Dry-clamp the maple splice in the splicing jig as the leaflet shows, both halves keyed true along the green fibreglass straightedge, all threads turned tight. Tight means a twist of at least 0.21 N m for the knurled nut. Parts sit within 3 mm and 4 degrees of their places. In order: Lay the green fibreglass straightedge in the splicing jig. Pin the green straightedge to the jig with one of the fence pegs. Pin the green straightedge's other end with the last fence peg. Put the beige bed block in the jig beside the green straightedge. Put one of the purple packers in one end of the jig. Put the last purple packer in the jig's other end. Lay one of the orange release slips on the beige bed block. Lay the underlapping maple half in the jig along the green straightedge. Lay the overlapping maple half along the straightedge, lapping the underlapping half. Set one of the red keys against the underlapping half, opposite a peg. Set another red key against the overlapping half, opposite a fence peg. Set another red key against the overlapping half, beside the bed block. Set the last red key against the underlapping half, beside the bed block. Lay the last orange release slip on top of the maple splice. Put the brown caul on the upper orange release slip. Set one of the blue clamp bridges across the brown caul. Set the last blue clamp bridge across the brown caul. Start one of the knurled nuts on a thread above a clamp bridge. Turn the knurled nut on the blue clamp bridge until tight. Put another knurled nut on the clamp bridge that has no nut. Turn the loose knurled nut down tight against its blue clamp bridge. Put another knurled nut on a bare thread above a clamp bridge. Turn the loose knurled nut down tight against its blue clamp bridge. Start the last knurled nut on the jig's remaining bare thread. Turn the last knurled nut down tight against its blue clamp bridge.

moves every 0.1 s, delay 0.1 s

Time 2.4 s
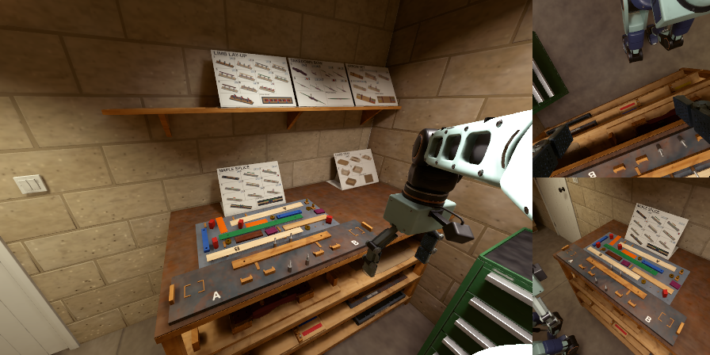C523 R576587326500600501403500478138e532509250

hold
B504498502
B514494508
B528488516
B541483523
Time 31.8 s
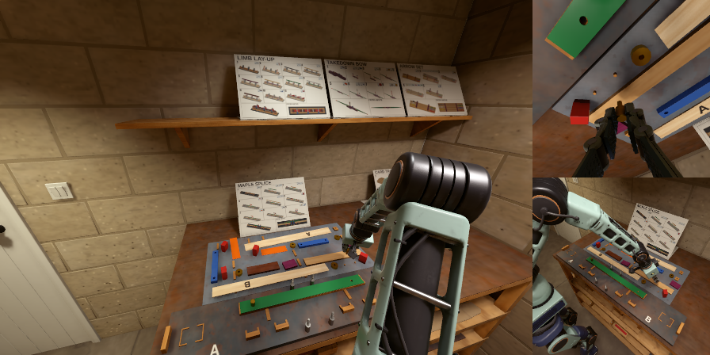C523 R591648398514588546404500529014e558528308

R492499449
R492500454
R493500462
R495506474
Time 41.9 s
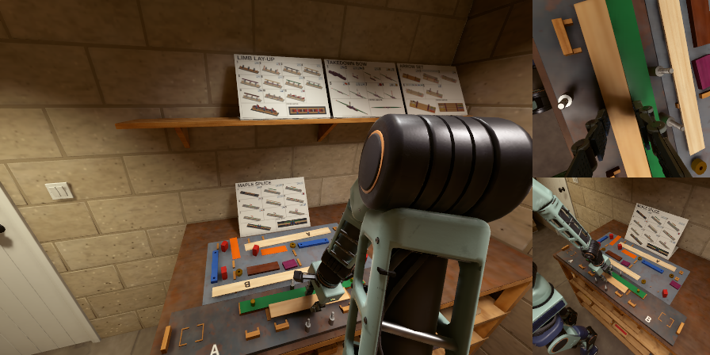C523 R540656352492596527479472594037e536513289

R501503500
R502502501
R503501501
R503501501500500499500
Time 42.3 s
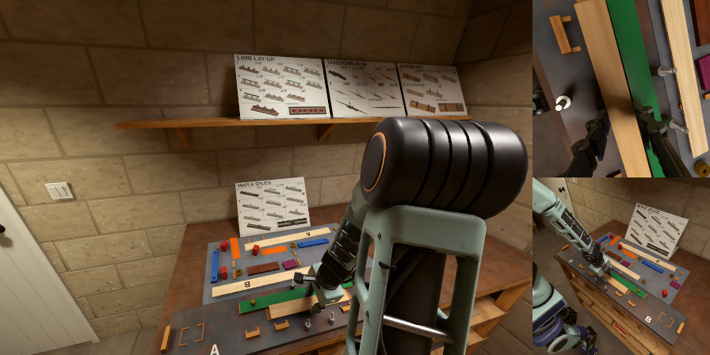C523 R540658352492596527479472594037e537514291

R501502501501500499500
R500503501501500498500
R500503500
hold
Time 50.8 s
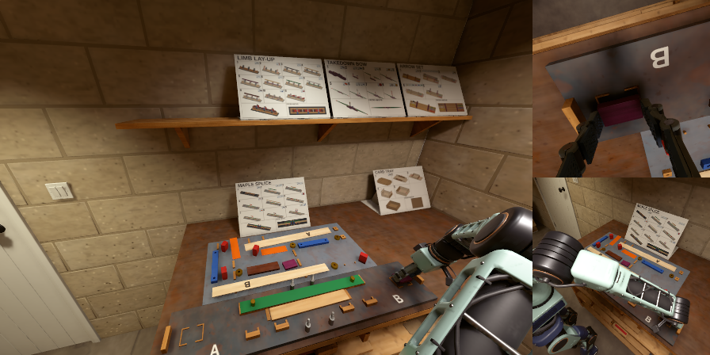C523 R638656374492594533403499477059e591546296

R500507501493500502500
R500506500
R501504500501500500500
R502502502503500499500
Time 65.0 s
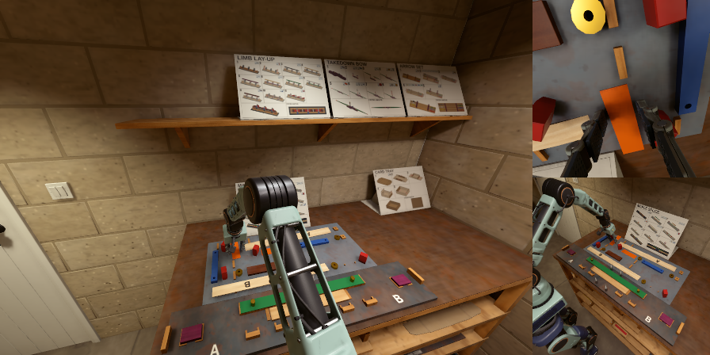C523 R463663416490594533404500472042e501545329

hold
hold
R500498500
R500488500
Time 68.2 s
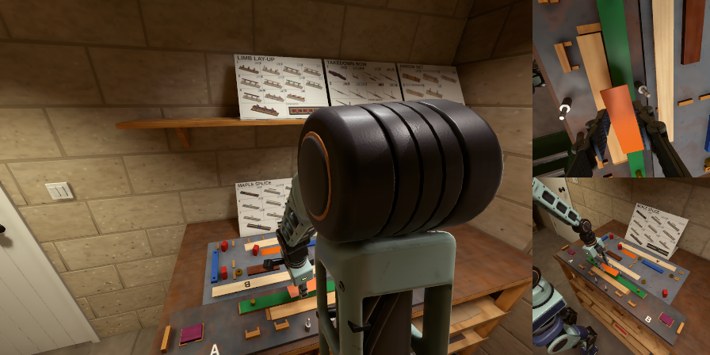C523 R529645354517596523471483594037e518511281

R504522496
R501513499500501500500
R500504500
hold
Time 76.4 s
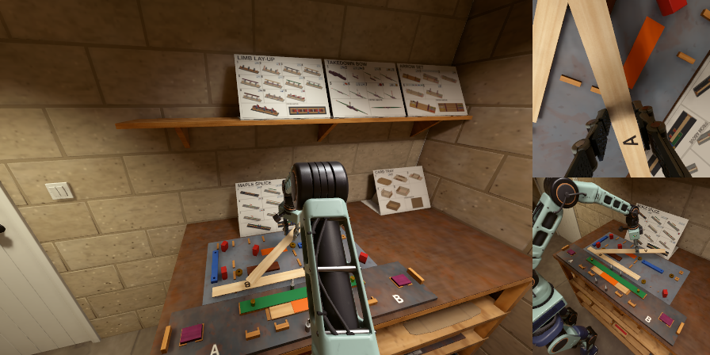C523 R529643419507597521419493558036e524535326

R486500478496482499500
R487501479496482499500
R487501478497482499500
R486500479498482499500
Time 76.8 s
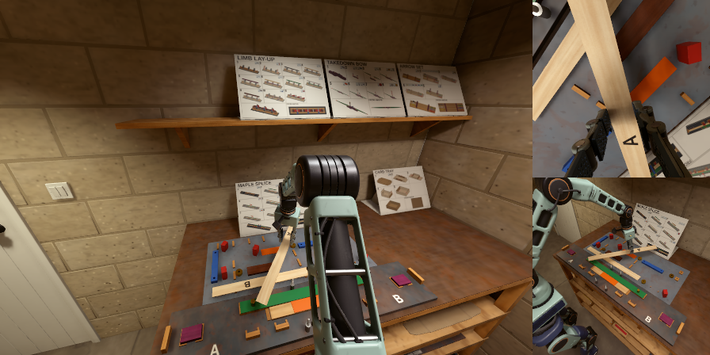C523 R523643410503598518406497534036e525531321

R486500479497483499500
R486501479497483499500
R487501479497482499500e507493491
R487500479498482500500
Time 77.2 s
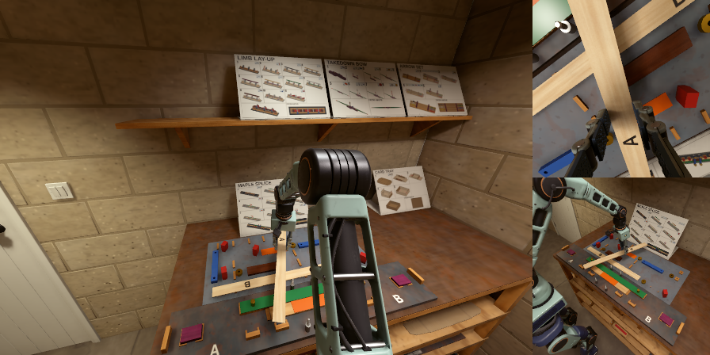C523 R517644401500599515400499507036e526527316

R487500479498482500500
R485500478498482500500
R486500478498482500500
R487500479498482500500
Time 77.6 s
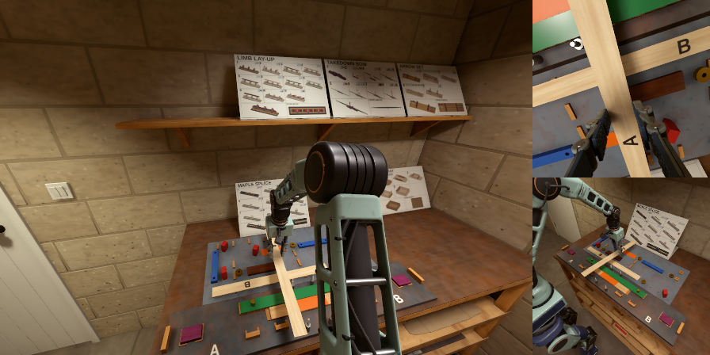C523 R510644391497599513402500479036e528524312

R486501479498482500500
R486501479498482500500
R486500478498482500500
R486500478498481501500
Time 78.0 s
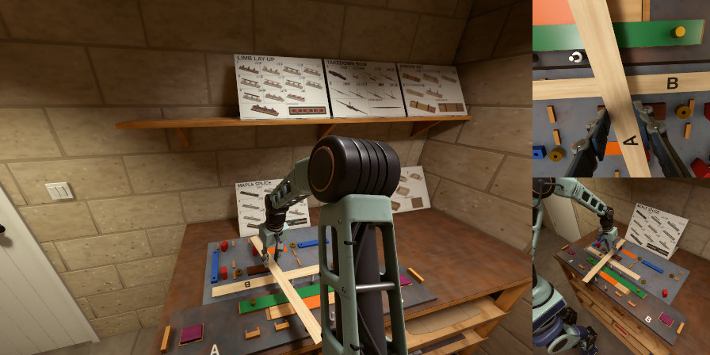C523 R504644382495599510411500454036e529521308

R486500478499481501500
R487500479499482501500
R486501478499482501500
R487501479499483501500
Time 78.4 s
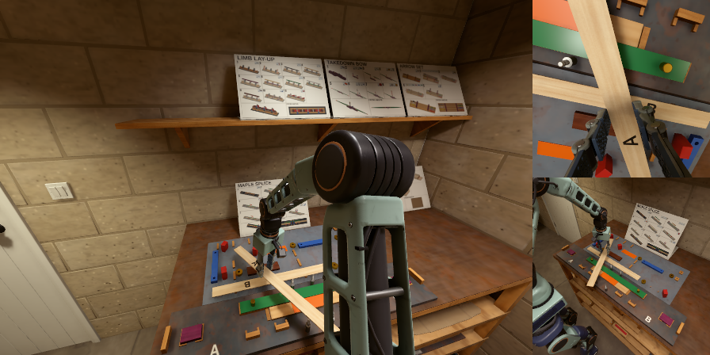C523 R498644372491599506429498430036e529519304

R486500479499482501500
R486500479500482502500
R486500478500482502500
R487500479500482502500
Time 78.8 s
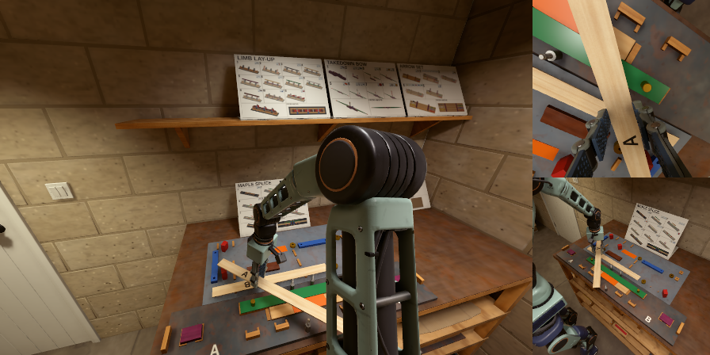C523 R492644363489599503450497414036e530518301

R486500479500482502500
R486501479500482502500
R487501479500482502500
R486500478500482502500
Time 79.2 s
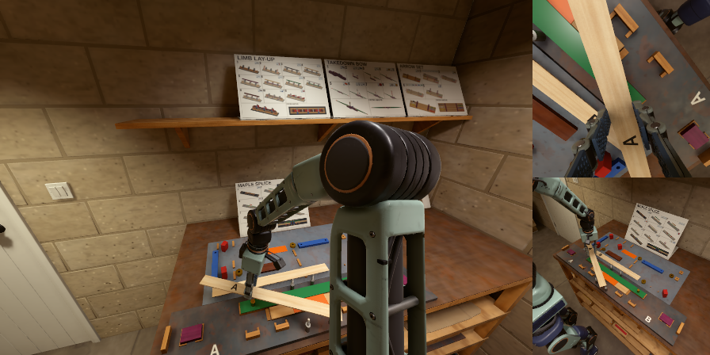C523 R486645354485599501476497403036e530516298

R487500479500482502500
R487500479501482502500
R487503479501482503500
R487507481501484503500
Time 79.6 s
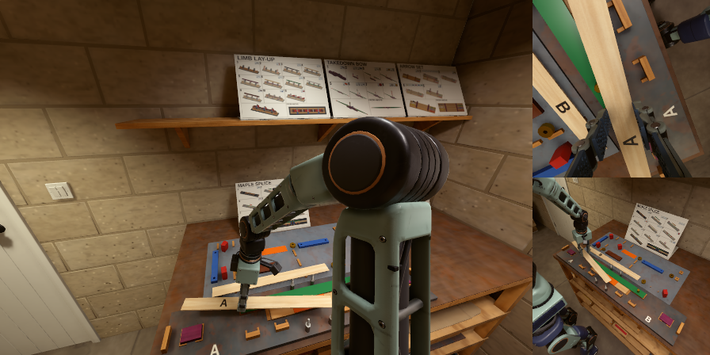C523 R480645344483599497504498400036e530515296

R490513486500488502500
R495519492500493501500
R498517496
R500508499
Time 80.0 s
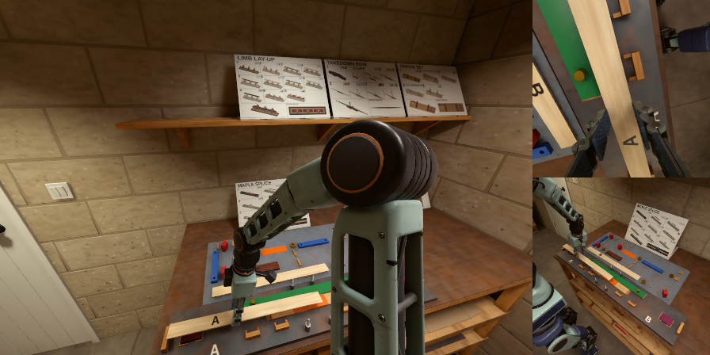C523 R476650338481598495522499403036e531517300

hold
hold
hold
R498506502
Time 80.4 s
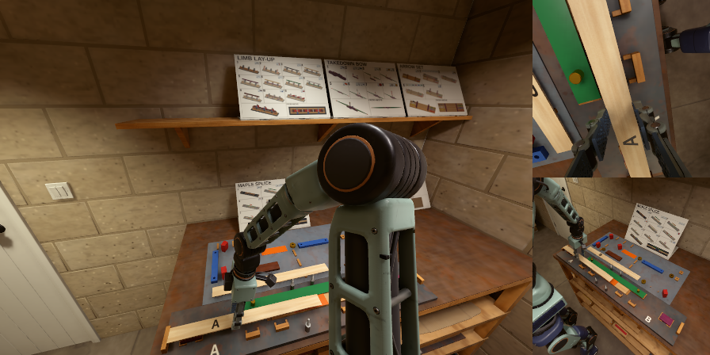C523 R476652338481598495522499403036e530518301

R496511502501499499500
R496511502
R498508501
R500505500
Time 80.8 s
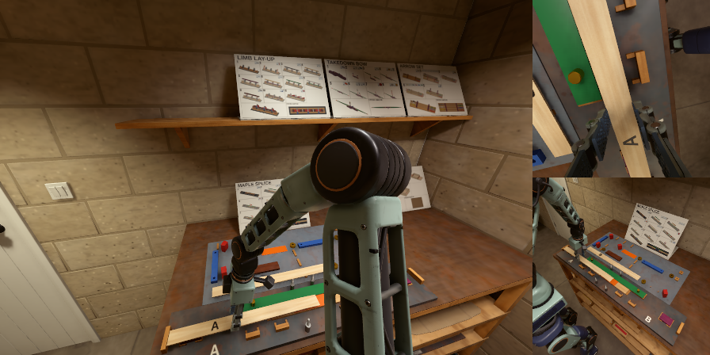C523 R474656339482598495523500403036e529519305

R501504500
hold
R500500501
R499500502
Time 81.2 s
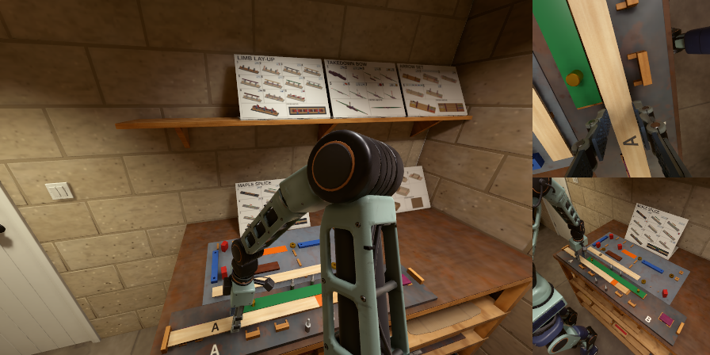C523 R474658339482598496523500403036e528520306

R499500502
hold
hold
R500500501500500500513
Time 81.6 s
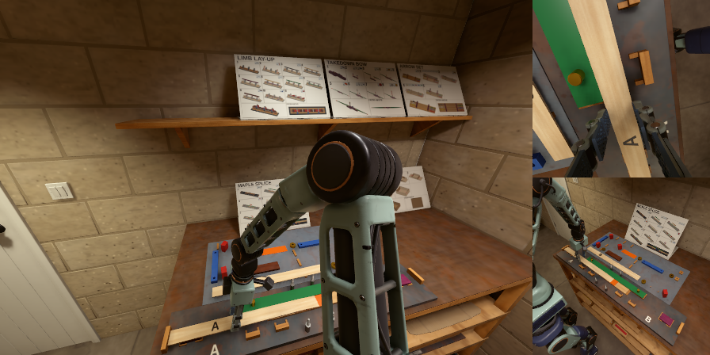C523 R474658339482598496523500403036e528520307

hold
R500500500
hold
R500498500
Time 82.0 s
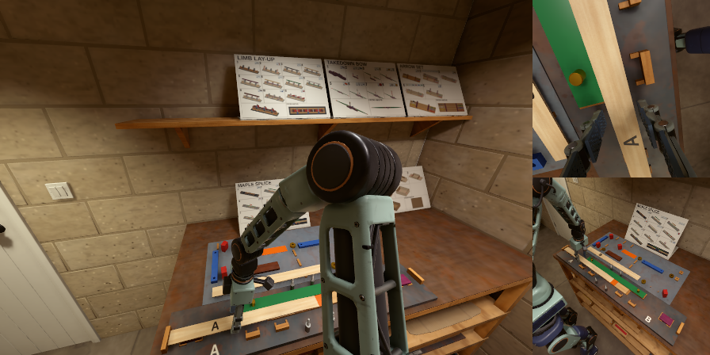C523 R474658340482598496523500403050e528521307

R501489501
R503481505
R508478515501500498500
R514479525501500496500
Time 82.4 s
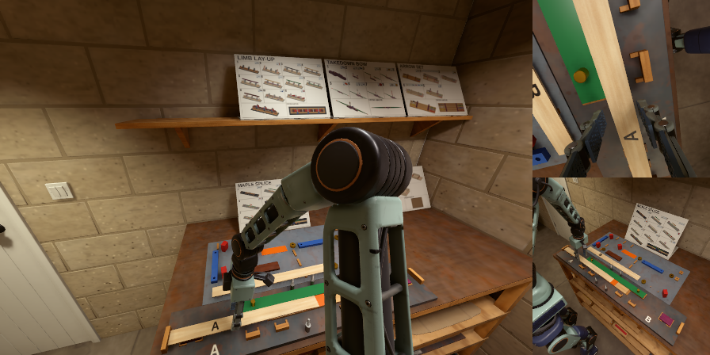C523 R475653341482598496523500403049e529519303

R518482534501500495500
R521484540501499494500
R523486542501499494500
R522487541501500494500
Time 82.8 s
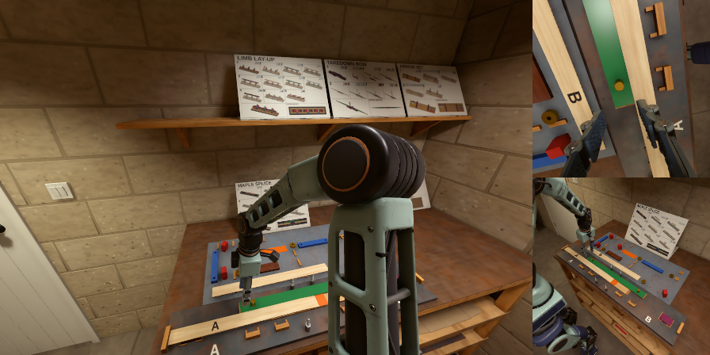C523 R482645354489599497523500403049e531519303

R521487540502500494500
R520487538502500494500
R515490529501500496500
R511494520501500497500
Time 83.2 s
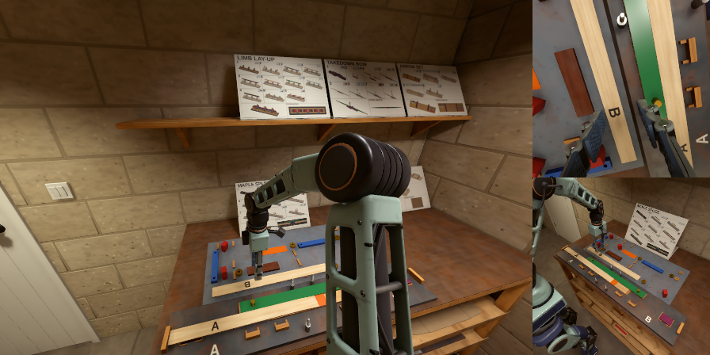C523 R492639372497600499524500403049e532522309

R506497510
hold
hold
hold
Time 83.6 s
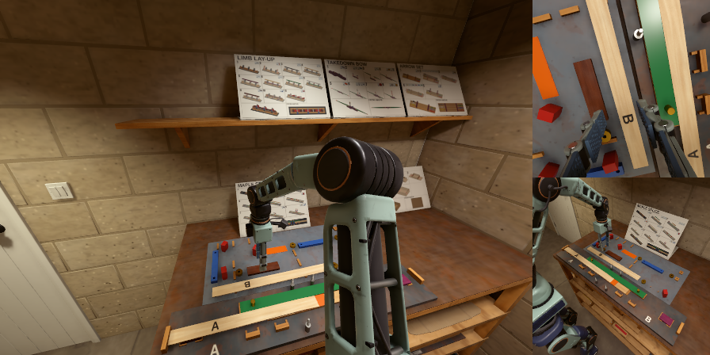C523 R495637377500600499524499403049e532523311

hold
R500510500
R500521500
R500533499
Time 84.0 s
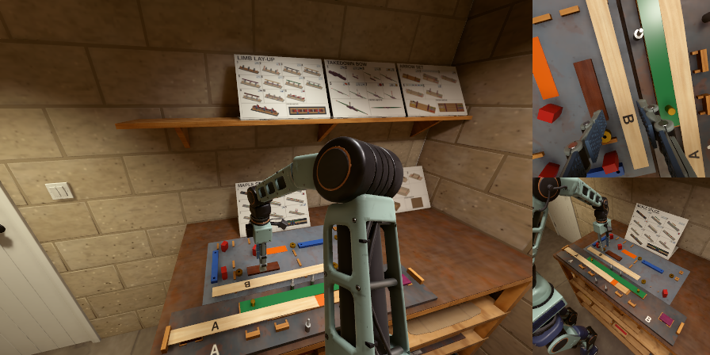C523 R495639377500600500523500403049e532524312

R500540499e502514519
R500538499
R500532499
R500523499
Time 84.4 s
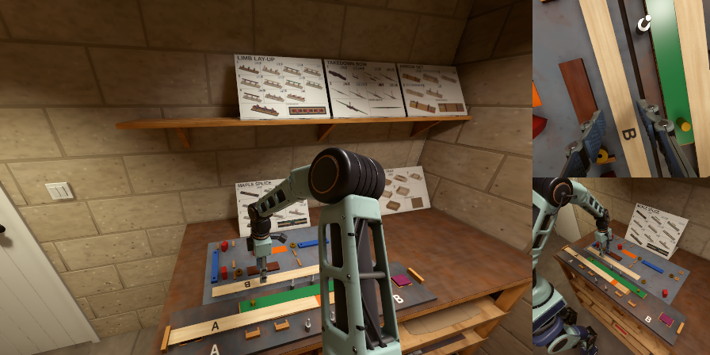C523 R495655377500600499523499403049e532530319

R500516499501500500500
R500509500
hold
hold
